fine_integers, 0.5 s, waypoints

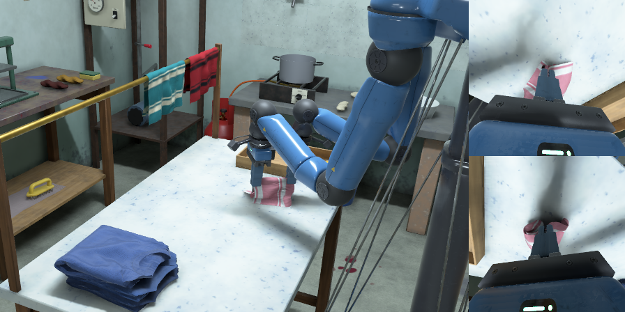R 353 -70 69, 10 3 -99, -60 80 -3, 3. L 443 -1 69, 5 -3 -100, 61 -79 5, 2. Base. Camera -29 1349 759, 35 -85 -39, -92 -39 5
35259,-7018,6896,-9718,28792,-2,295,44261,-111,6936,29346,9950,520,215,0,0,0

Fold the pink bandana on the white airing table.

36027,-8443,5403,-9931,29191,153,0,44993,-1568,5437,29723,10077,101,40,-8,-20,4
